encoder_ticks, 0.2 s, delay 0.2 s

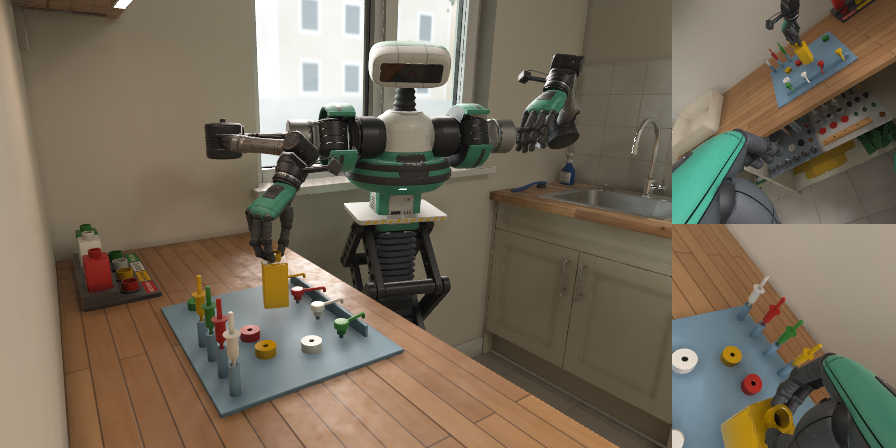R joints 109 90 -104 123 53 -85 83, 433 -427 150, 0 -1 -100, 66 -75 1, 18, tips 16 31 124, 24 64 125, 7 64 125, -9 40 62, -21 39 56. L joints 114 91 -70 129 127 -84 -15, 299 236 337, 0 0 -100, -46 89 0, 96, tips 15 12 123, 21 -106 124, 4 -106 125, -13 -107 122, -28 -104 102. Torso joints 300. Base. Camera 1295 -510 438, -94 23 -26, 24 97 0
3286,3068,862,3448,2654,1075,2992,18,16,31,124,24,64,125,7,64,125,-9,40,62,-21,39,56,3341,3084,1246,3513,3498,1091,1875,96,15,12,123,21,-106,124,4,-106,125,-13,-107,122,-28,-104,102,300,0,0,2048

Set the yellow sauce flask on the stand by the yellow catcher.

3338,3299,900,3541,2670,1066,2777,3,18,56,114,21,51,121,6,52,120,-9,41,57,-21,40,52,3338,3086,1244,3515,3496,1094,1872,96,15,12,123,21,-106,124,4,-106,125,-13,-107,122,-28,-104,102,302,0,0,2048
